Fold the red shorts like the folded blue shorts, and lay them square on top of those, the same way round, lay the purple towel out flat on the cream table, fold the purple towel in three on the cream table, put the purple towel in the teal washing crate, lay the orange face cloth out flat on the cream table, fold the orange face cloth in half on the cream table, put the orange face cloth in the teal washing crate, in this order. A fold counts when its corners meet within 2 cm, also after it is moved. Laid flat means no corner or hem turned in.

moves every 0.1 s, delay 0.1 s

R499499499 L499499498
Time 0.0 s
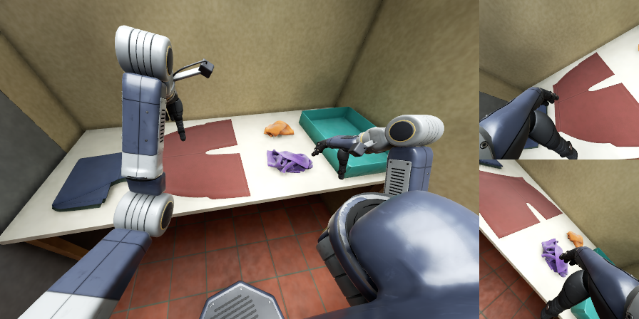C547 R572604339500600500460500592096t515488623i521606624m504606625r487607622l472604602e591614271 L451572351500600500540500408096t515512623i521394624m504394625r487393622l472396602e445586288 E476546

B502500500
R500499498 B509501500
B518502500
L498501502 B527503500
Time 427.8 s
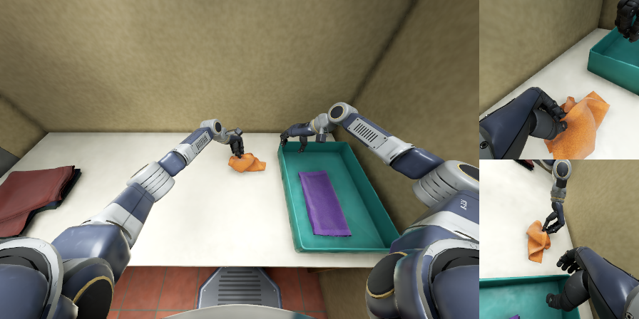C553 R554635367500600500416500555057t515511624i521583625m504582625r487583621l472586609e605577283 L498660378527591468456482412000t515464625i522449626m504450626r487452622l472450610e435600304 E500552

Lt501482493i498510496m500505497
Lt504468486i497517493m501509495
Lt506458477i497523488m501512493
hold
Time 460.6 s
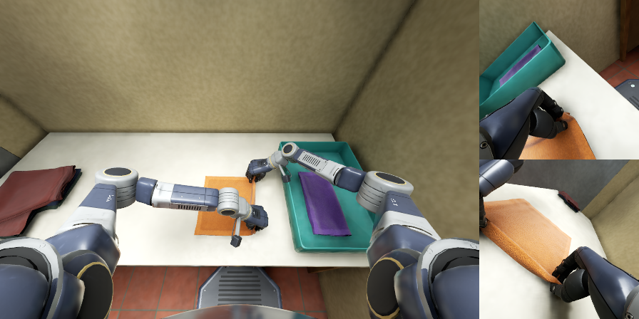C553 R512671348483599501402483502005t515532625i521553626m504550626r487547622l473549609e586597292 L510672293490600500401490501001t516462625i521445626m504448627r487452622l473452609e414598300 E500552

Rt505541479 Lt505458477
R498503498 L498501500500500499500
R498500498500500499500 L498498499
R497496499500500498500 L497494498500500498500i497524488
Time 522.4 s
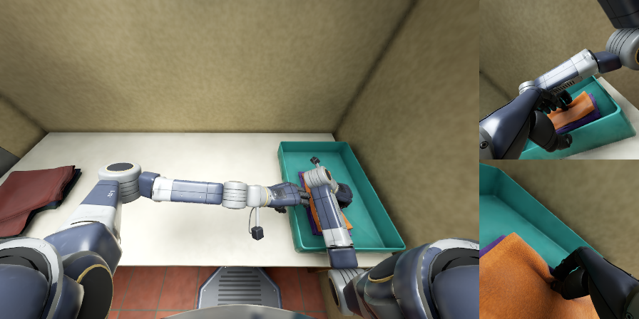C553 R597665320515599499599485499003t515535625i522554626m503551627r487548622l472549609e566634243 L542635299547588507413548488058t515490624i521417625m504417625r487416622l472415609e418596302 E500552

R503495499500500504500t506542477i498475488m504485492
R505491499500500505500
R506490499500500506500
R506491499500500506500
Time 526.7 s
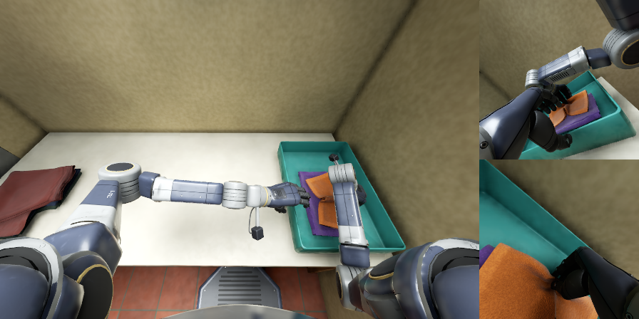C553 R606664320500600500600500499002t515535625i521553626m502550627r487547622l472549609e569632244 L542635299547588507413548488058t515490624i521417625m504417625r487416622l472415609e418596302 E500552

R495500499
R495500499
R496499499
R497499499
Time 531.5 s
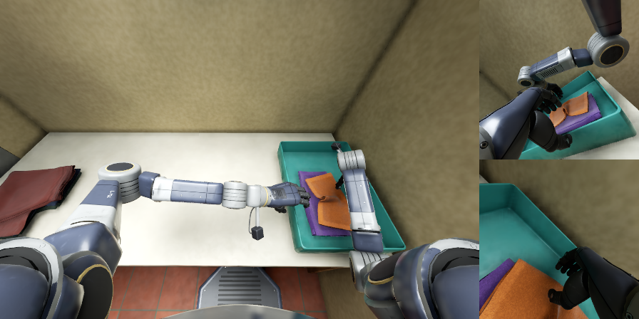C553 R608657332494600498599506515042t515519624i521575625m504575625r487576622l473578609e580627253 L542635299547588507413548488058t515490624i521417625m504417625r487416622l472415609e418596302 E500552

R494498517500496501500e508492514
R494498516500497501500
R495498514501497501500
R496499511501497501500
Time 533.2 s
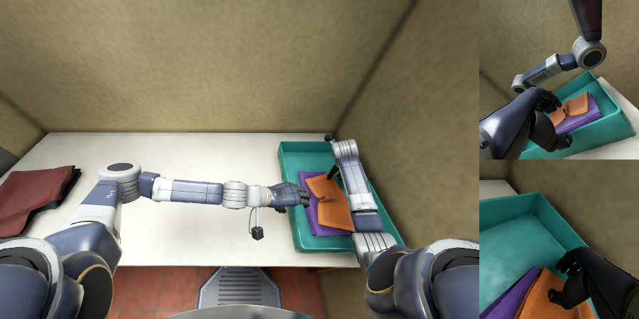C553 R605662344486599497597514520042t515519624i521575625m504575625r487576622l473578609e583622263 L542635299547588507413548488058t515490624i521417625m504417625r487416622l472415609e418596302 E500552

R499508502500502503500
R499506501499501502500
R499504500
R500503500500500501500
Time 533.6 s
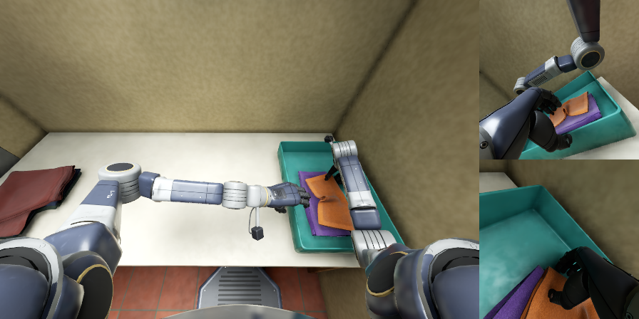C553 R605665345482598496597519517042t515519624i521575625m504575625r487576622l473578609e583621264 L542635299547588507413548488058t515490624i521417625m504417625r487416622l472415609e418596302 E500552

hold
hold
hold
hold
R499499499500500502500t500505500i500495500m500495500r500494500l500496500
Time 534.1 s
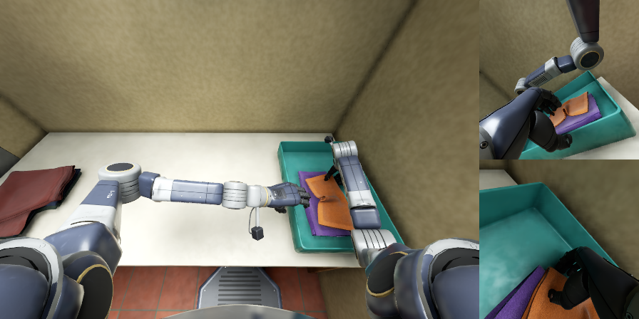C553 R605666345481598496596520518042t515519624i521575625m504575625r487576622l473578609e583621264 L542635299547588507413548488058t515490624i521417625m504417625r487416622l472415609e418596302 E500552

R498499499500500503500
R499499499499500503500t500505500i500495500r500494499l500496500
R499499499499500503500t500504500i500495500m500495500r500494499l500496500
R499499499500500503500t500504500i500495500r500494500l500495500
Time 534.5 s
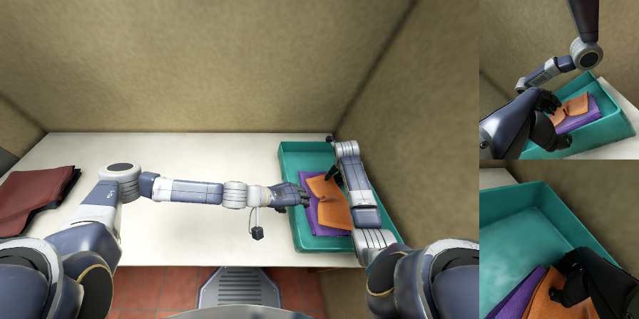C553 R605666346477597495596524517032t515523624i521570625m504570625r487569622l473574609e583621265 L542635299547588507413548488058t515490624i521417625m504417625r487416622l472415609e418596302 E500552

R498499499500500502500i500495500m500495500l500495500
R498498499t500504500i500495500m500495500r500495500l500495500
R498497499500500499500t500504500i500495500m500495500r500494500l500495500
R498497499501500497500t500504500i500495500m500495500r500494500l500495500
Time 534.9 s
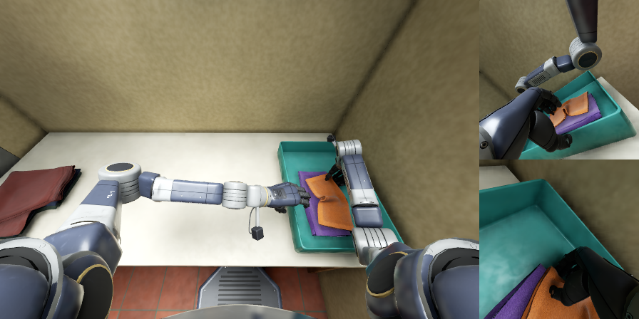C553 R604666346474597495595526517022t515527624i521564625m504564625r487563622l473567609e583621265 L542635299547588507413548488058t515490624i521417625m504417625r487416622l472415609e418596302 E500552

R497497498501500495500t500504500i500495500m500495500r500495500l500495500
R497497498501501494500t500505500i500495500m500495500r500494500l500495500
R497497499502500492500t500505500i500494500m500495500r500494500l500495500
R496497499502500490500t500505500i500494500m500495500r500494500l500495500e499502496
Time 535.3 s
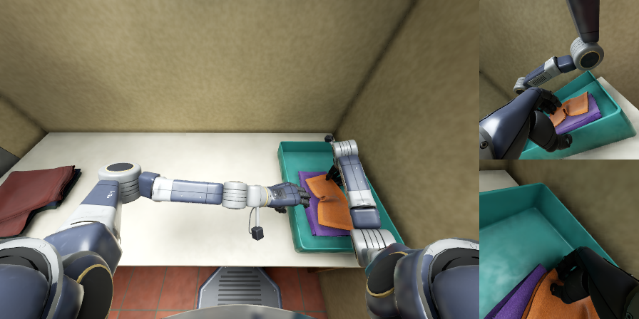C553 R604665345482598497597518517012t515531625i521558626m504558625r487556622l473561609e582622264 L542635299547588507413548488058t515490624i521417625m504417625r487416622l472415609e418596302 E500552

R496497498502500489500t500506500i500493500m500495500r501494500l500495500
R498498499501500493500t500506500i500492499m500495500r501494500l500495500
Rt500507500i500491498m500494500l500494500
R499499499t500505499m500494500l500494500
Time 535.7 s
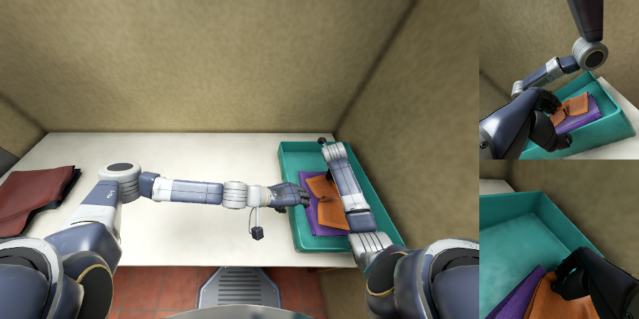C553 R604664345494600498598506518005t515533626i521554627m504553626r488549622l472555609e582623263 L542635299547588507413548488058t515490624i521417625m504417625r487416622l472415609e418596302 E500552

Rt501512496i499492497m500497498l500495500
Rt503528490i498484494m501493496
Rt505541480i497477489m501490493
Rt506544477i496475487m501488493
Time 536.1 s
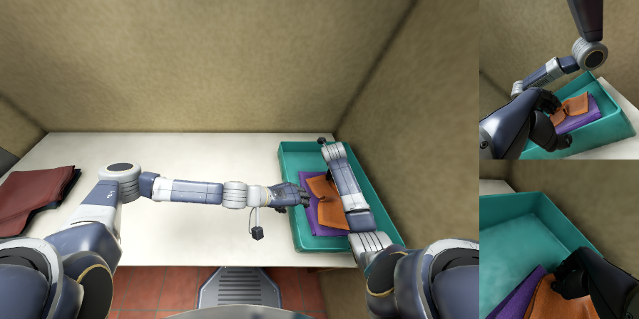C553 R603664345494600498598506518001t515535625i524551626m504551626r488548622l472549610e582623263 L542635299547588507413548488058t515490624i521417625m504417625r487416622l472415609e418596302 E500552

Ri494476488
hold
hold
R500499499
R501499500501501499500
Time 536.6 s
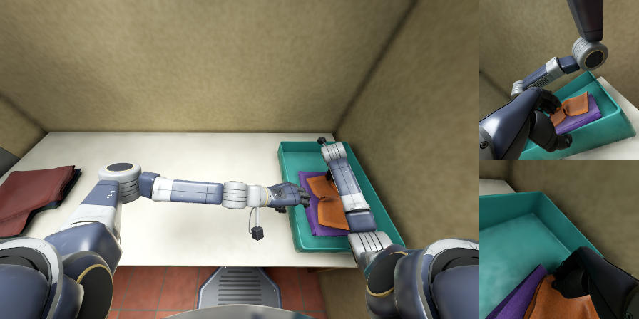C553 R604664345494600498598506517000t514537625i522551626m502550626r488548622l472549610e582623263 L542635299547588507413548488058t515490624i521417625m504417625r487416622l472415609e418596302 E500552

R502499500501503499500
R502499501500503500500
R503498501500504500500
R504498501500505500500
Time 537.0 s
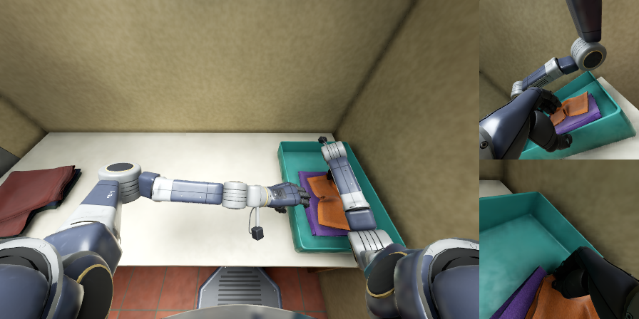C553 R605664346495600499599505513000t514537625i522551626m502550626r488548622l472549610e582622264 L542635299547588507413548488058t515490624i521417625m504417625r487416622l472415609e418596302 E500552

R504498501500505500500
R505498501500505500500
R506498501500506500500
R505499501500506499500
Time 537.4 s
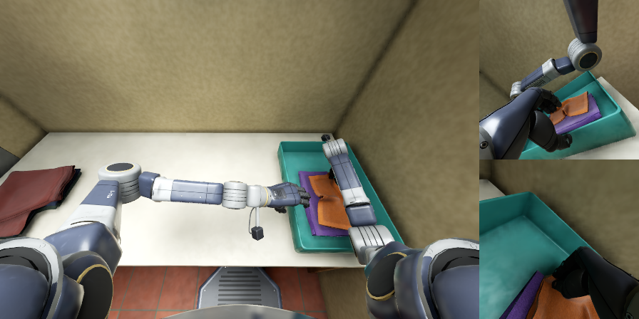C553 R607664347494600499600506504000t513537625i522551626m502551626r488548622l472549610e582620267 L542635299547588507413548488058t515490624i521417625m504417625r487416622l472415609e418596302 E500552

R504500501500506499500
R505500501500505500500
R504499500500504500500
R502500499500503500500
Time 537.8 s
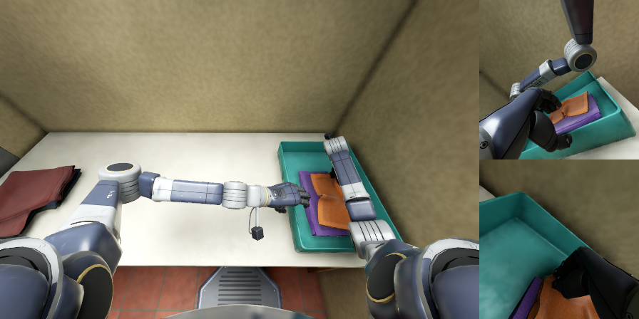C553 R610664347495600499600505496000t513537625i522551626m502551626r488548622l472549610e583619270 L542635299547588507413548488058t515490624i521417625m504417625r487416622l472415609e418596302 E500552

R502500499500502500500
R501499499500502500500
R500499500
hold
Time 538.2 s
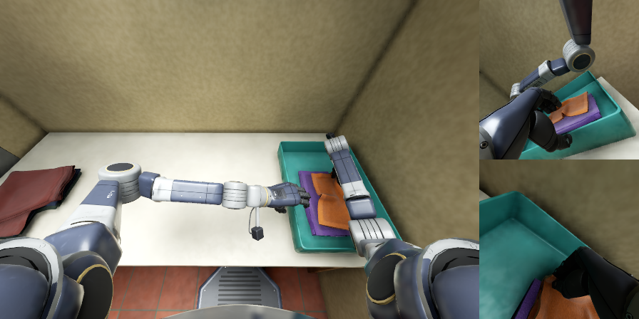C553 R610664348494600500600506494000t513537625i522551626m502551626r488548622l472549610e583619271 L542635299547588507413548488058t515490624i521417625m504417625r487416622l472415609e418596302 E500552

hold
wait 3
R501499499501500499500t507540479i496477489m503490494r500500499l500501500
R502499498t505525489i498491496m502499497r499508500l498508501
R502499498500500499500t502499498i499509500m501512500r499515500l498519501
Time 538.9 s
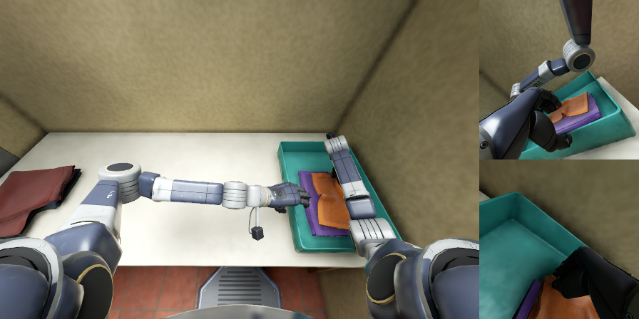C553 R611664348495600500600505494000t514537625i522551626m504552626r488549622l472551610e583619270 L542635299547588507413548488058t515490624i521417625m504417625r487416622l472415609e418596302 E500552

R502499499500500498500t501486500i500519501m500516500r499525501l499521500
R502499500t502483500i499521499m500515500r501517500l501514499
R501499499500500499500t501483500i499518498m500513500r501509499l501507499
R502499499t500493500i500507499m500506500r501502499l501505499
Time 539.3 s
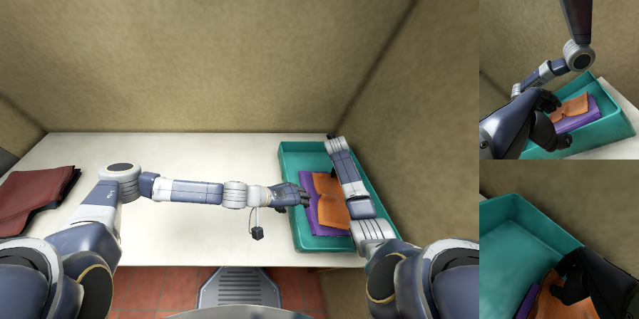C553 R612664348497600500600503494034t515522624i521572625m504569625r488571622l472571610e583619270 L542635299547588507413548488058t515490624i521417625m504417625r487416622l472415609e418596302 E500552

R502499499500500499500t500499500i500501500
R502498499i500498500r500501500
R502498498500500499500t500502500i500498500
R502499498500500498500
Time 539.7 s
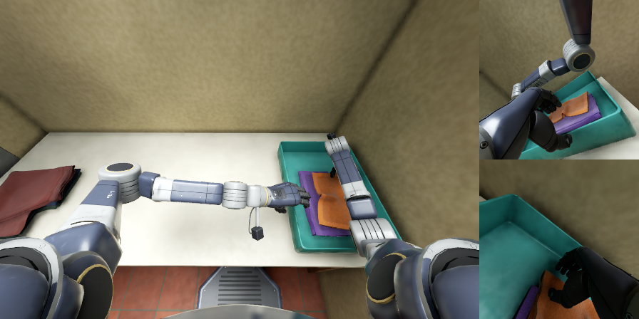C553 R614664347498600500600502494037t515521624i521572625m504572625r488572622l472575609e583619270 L542635299547588507413548488058t515490624i521417625m504417625r487416622l472415609e418596302 E500552

R501499499
R501499499
R500499499
hold
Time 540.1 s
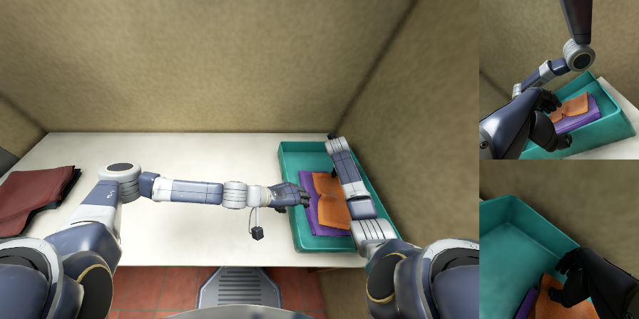C553 R614664347500600500600500494035t515522624i521572625m504572625r488572622l472575609e583619270 L542635299547588507413548488058t515490624i521417625m504417625r487416622l472415609e418596302 E500552

hold
R499496499t500497500i500503500m500503500r500503500l500503500
R499492499
R499487499500501501500
R499485499
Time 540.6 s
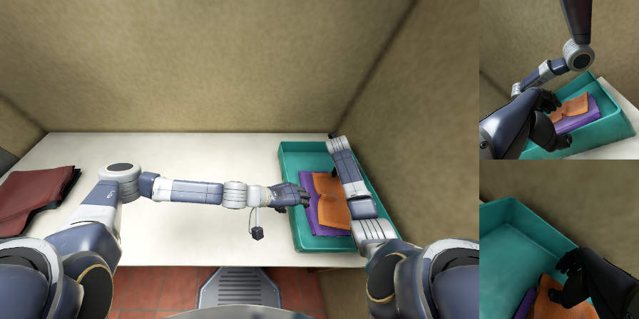C553 R614661347499600500600501493041t515519624i521575625m504575625r488575622l472577609e584618270 L542635299547588507413548488058t515490624i521417625m504417625r487416622l472415609e418596302 E500552

R499487499500501501500
R499492498500502502500
R499495494500502502500
R498497489501502502500
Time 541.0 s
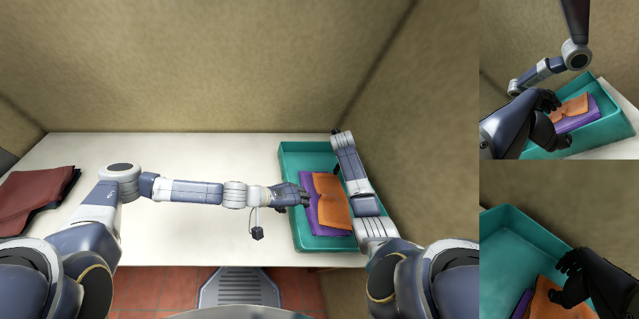C553 R614657346496600500600504491041t515519624i521575625m504575625r488575622l472577609e584617271 L542635299547588507413548488058t515490624i521417625m504417625r487416622l472415609e418596302 E500552

R497498483501502502500e502505488
R496499478500502502500
R495499474500502502500
R494499471500503503500
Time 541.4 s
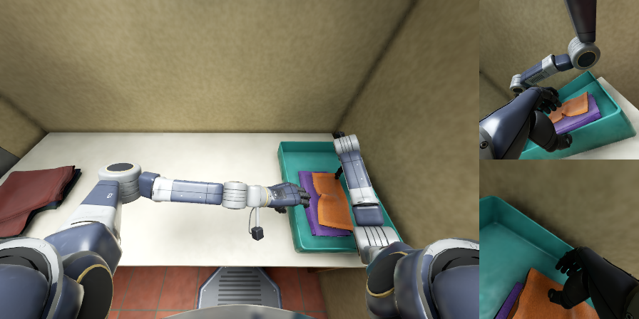C553 R612657338493600501599507488041t515519624i521575625m504575625r488575622l472577609e584621263 L542635299547588507413548488058t515490624i521417625m504417625r487416622l472415609e417596302 E500552

R493499469500503503500
R493499468500502502500
R494499467500502502500
R494499468500502502500
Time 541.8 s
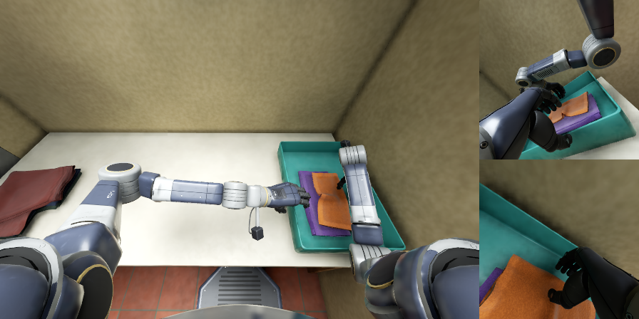C553 R610657324489599502598511484041t515519624i521575625m504575625r488575622l472577609e578628253 L542635299547588507413548488058t515490624i521417625m504417625r487416622l472415609e418596302 E500552

R493499469500502502500e488509479
R494499470500502502500
R495500472500502503500
R495502475500502503500
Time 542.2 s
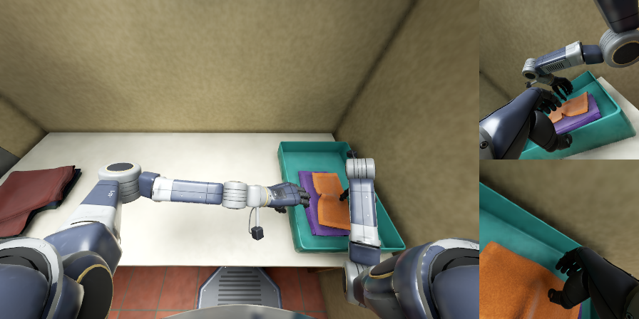C553 R607657311486599503597515481041t515519624i521575625m504575625r488575622l472577609e571632244 L542635299547588507413548488058t515490624i521417625m504417625r487416622l472415609e418596302 E500552

R496503478500502503500
R496504481500501502500
R497504484500501502500
R497503487
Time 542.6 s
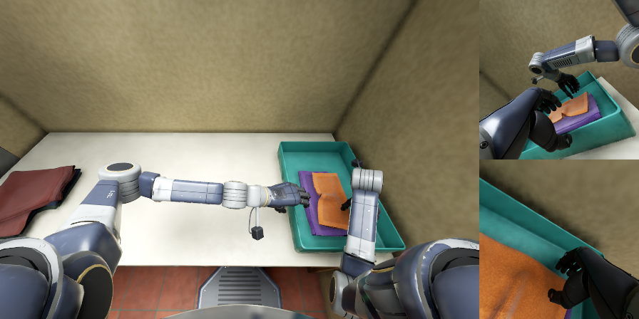C553 R605659303482598504596518479041t515519624i521575625m504575625r488575622l472577609e563634239 L542635299547588507413548488058t515490624i521417625m504417625r487416622l472415609e418596302 E500552

R498502490500501501500
R498501493
R499501496
hold
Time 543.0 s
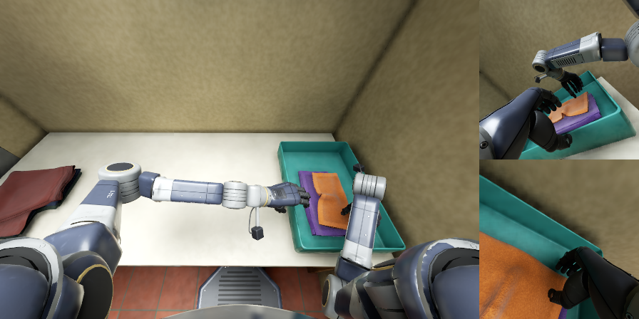C553 R605660300481598504596519478041t515519624i521575625m504575625r488575622l472577609e559635237 L542635299547588507413548488058t515490624i521417625m504417625r487416622l472415609e418596302 E500552

hold
hold
R500500497500500501500
R501501494501499502500
R502503492501499504500
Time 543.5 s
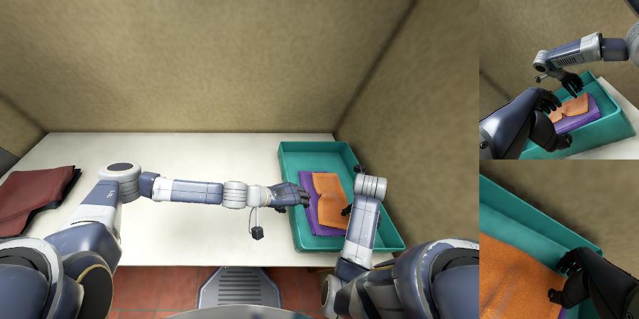C553 R605660299480598504595521479041t515519624i521575625m504575625r488575622l472577609e558635237 L542635299547588507413548488058t515490624i521417625m504417625r487416622l472415609e418596302 E500552

R503505492501499505500
R503507493501499505500
R502508494501499506500
R501508496
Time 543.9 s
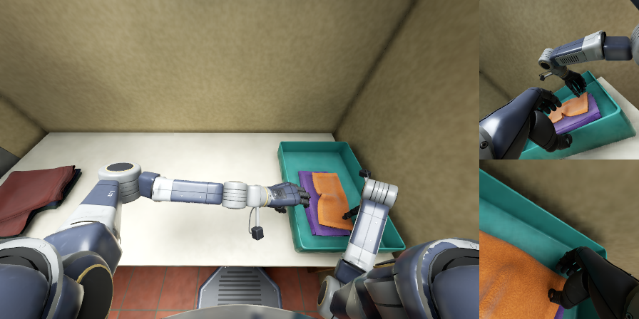C553 R606663296471596505594529481041t515519624i521575625m504575625r488575622l472577609e556635236 L542635299547588507413548488058t515490624i521417625m504417625r487416622l472415609e418596302 E500552

R500508498
R499506499
R498504499
R499502499
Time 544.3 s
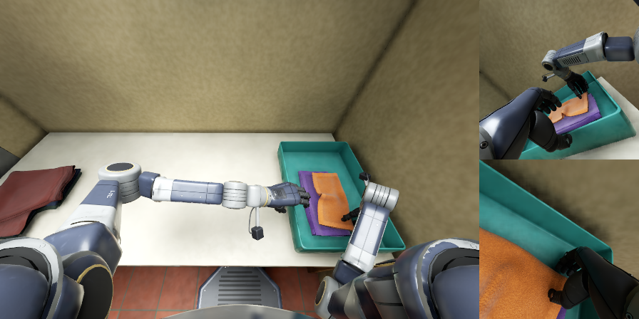C553 R606666296470595505593530481041t515519624i521575625m504575625r488575622l472577609e555636236 L542635299547588507413548488058t515490624i521417625m504417625r487416622l472415609e418596302 E500552

hold
hold
hold
R499499499501500501500t500506500i500495500m500495500r500495500l500494500
R498499499
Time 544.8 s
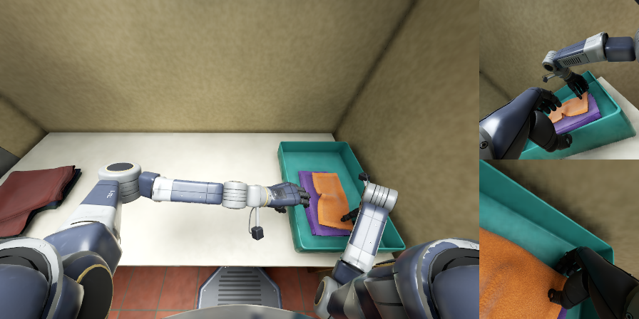C553 R606666296470595506593531481036t515521624i521572625m504573625r488573622l472574609e555636236 L542635299547588507413548488058t515490624i521417625m504417625r487416622l472415609e418596302 E500552

R498499499500500501500m500495500r500495500l500494500
Rt500505500i500495500m500495500r500495500l500495500
R498498500t500504500m500495500r500495500l500495500
R498498500500500499500t500504500i500495500m500495500r500495500l500495500
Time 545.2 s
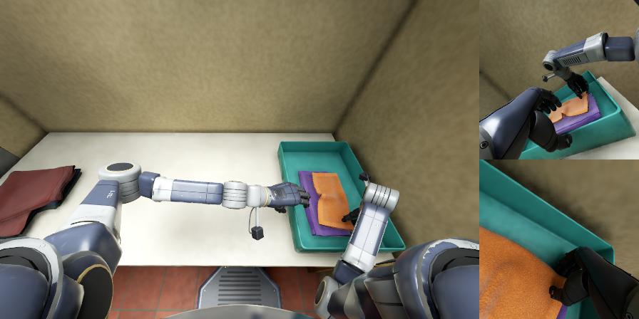C553 R605666296469595506593532481026t515526624i521567625m504567625r488567622l472569609e555635236 L542635299547588507413548488058t515490624i521417625m504417625r487416622l472415609e418596302 E500552

R498498499t500504500i500495500m500495500r500495500l500495500
R497498499500500498500t500505500i500495500m500495500r500495500l500495500
R497498499500500497500i500495500m500495500r500495500l500495500
R497498499499500496500t500505500i500495500m500494500r500495500l500495500
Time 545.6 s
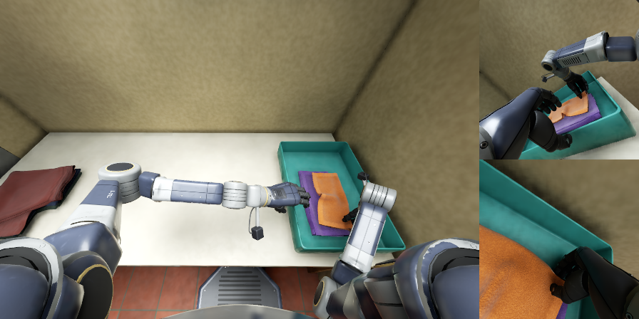C553 R604666296473596505594528481014t515531625i521561625m504560626r488561622l472562609e553636236 L542635299547588507413548488058t515490624i521417625m504417625r487416622l472415609e418596302 E500552

R498497500499500495500t500505500i500495500m500494500r500495500l500495500
R497497500499500494500t500505500i500495500m500494500r500494500l500495500
R496498500499500492500t500505500i500495500m500494500r500494500l500495500
R496498500498500490500t500506500i500494500m500494500r500494500l501495500
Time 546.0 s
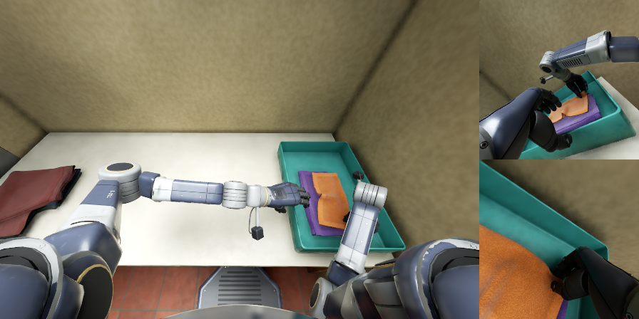C553 R604665296481598503596519480006t515535625i521556626m504555626r488555622l472556609e550636235 L542635299547588507413548488058t515490624i521417625m504417625r487416622l472415609e418596302 E500552

Rt500507499i500494499m500493499r500494500l501495500
R499499499500500498500t500508499i500493499m500492499r500494500l500495500
Rt500504499i500492498l500496500
Rt500506498i500493498m501495497
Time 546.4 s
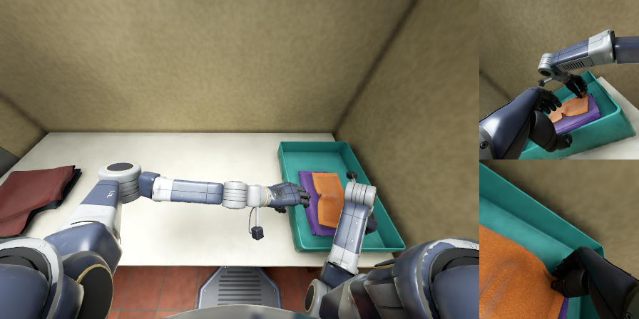C553 R604665296487599502597513480003t515535626i522553626m503551628r488548622l472550609e548636235 L542635299547588507413548488058t515490624i521417625m504417625r487416622l472415609e418596302 E500552

Rt502522493i499489496m501491495
Rt504537484i498483492m502488493
Rt506546476i497477489m502485492
hold
hold
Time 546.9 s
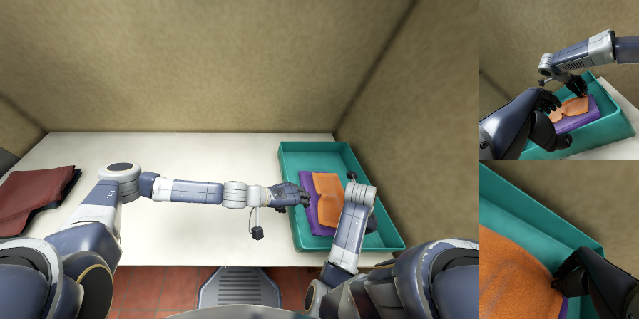C553 R604665296487599502597513480000t515537626i519552626m504552628r488547622l473549609e548636235 L542635299547588507413548488058t515490624i521417625m504417625r487416622l472415609e418596302 E500552

Ri499477488m502484491
Ri498476488
Rt505543476
hold
R500499499500499500500
R501499499
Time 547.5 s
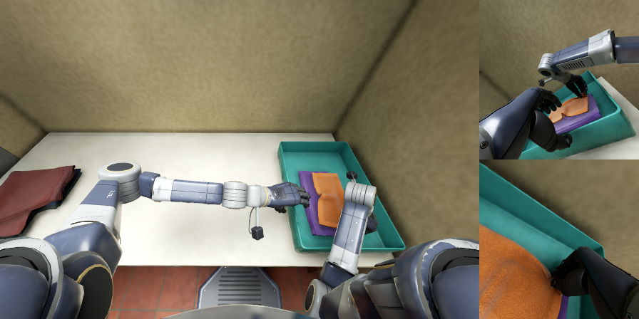C553 R604664296487599502597513481000t516538625i522552626m503551627r488547622l473549609e548636235 L542635299547588507413548488058t515490624i521417625m504417625r487416622l472415609e418596302 E500552

R501499498500498500500
R502499498500497500500
R502499498500497500500
R502499498500497500500
